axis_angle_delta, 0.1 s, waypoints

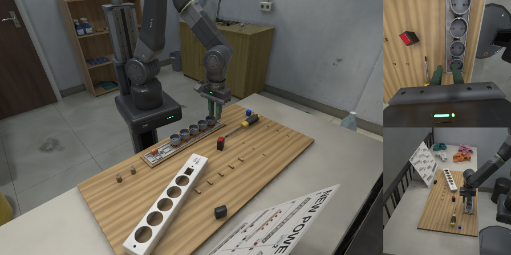R 413 145 87, 0 -1 -100, -97 -26 0, 24. Base. Camera 1012 -306 556, -71 41 -58, 52 86 -3

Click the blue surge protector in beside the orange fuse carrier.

position: -0.2 8.5 -0.1; rotation: 0.58 0.13 -0.81 0.7
base: 0.0 0.0 0.0
